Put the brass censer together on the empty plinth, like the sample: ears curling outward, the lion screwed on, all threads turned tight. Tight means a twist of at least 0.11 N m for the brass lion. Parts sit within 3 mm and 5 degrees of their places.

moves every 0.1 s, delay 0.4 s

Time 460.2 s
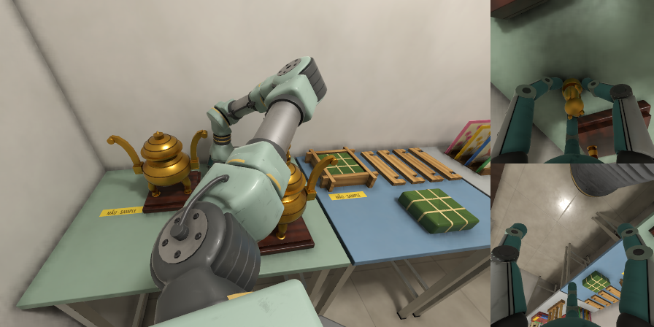C537 R604555250500600500471500596142t500418647i571541647m429541647e601513181 L477622394496600494532496405031t500523647i521488647m479488647e526529359 E574537

L499497499t500486494i483510491m518511491
L499491499t500487494i484509492m517510491
L499480499t500488495i486508493m516509492
L500461499t500489495i486507493m515509493
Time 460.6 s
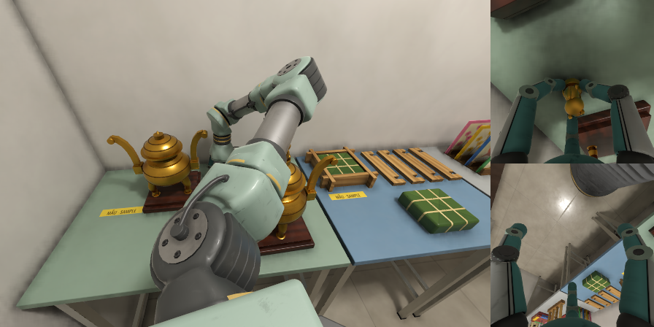C537 R604555250500600500471500596142t500418647i571541647m429541647e601512181 L477622394496600494532496405026t500521646i518490646m481489646e526529359 E574537

L500443498i487507493m514509493
L500427499t500490496i487506494m513509494e502460482
L499419498e499456479
L499415499i488506495e496455477
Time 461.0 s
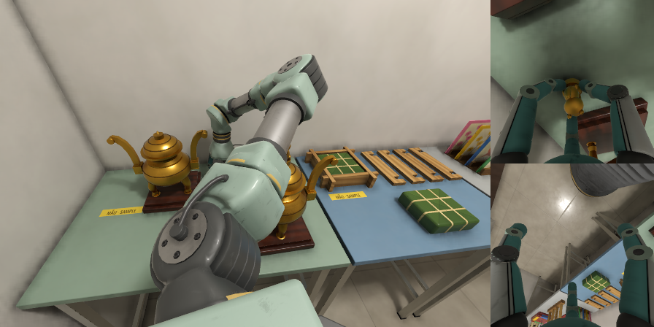C537 R604555250500600500471500596142t500418647i571541647m429541647e601513181 L477619394496600494532496405026t500521646i518490646m482489646e527527358 E574537

L499414498i489506495m513508494e494457477
L499413499t500491496e491459477
L499413499m512508494e487460477
L499414498i490505495e482462478
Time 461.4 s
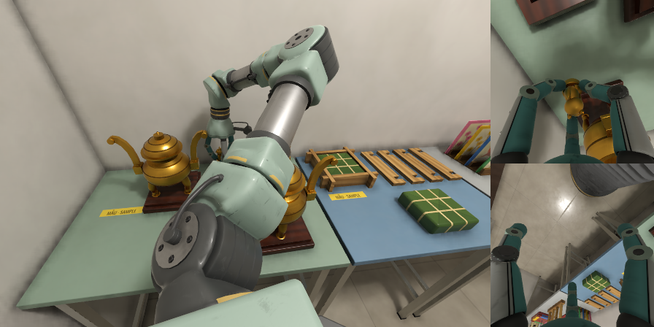C537 R604555250500600500471500596142t500418647i571541647m429541647e601513181 L478600394496600494531496405026t500521646i517490646m481489646e527516353 E574537

L499414498e478463478
L499414497t500492497m511507495e474465479
L498414495e469467480
L496415489e467469479
